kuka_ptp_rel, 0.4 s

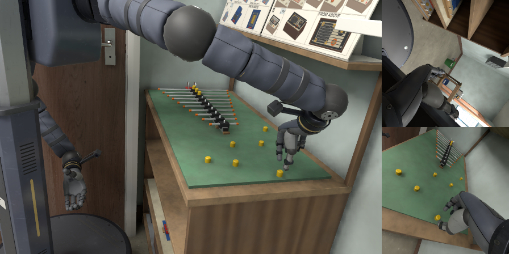R joints 105 111 -124 66 133 -70 -99, 234 -677 854, 0 0 -100, 76 65 0, 17, tips 15 25 125, 15 69 126, 6 44 74, -10 40 66, -21 39 59. L joints -6 3 -58 42 104 -70 11, 0 -103 621, -67 -57 48, 5 61 79, 96, tips 15 12 123, 21 -106 124, 4 -106 125, -13 -107 122, -28 -104 102. Torso joints 697. Base. Camera -488 -865 1217, 77 51 -38, 58 -81 9

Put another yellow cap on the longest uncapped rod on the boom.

R: PTP_REL {A1 2.64, A2 -0.77, A3 -5.99, A4 -1.75, A5 2.35, A6 2.23, A7 -2.55}
R: GRIP(5.4)
R: SET_thumb({thumb_x 0.2, thumb_y 8.5, thumb_z 0.0})
R: SET_index({index_x 0.2, index_y -8.0, index_z 0.1})
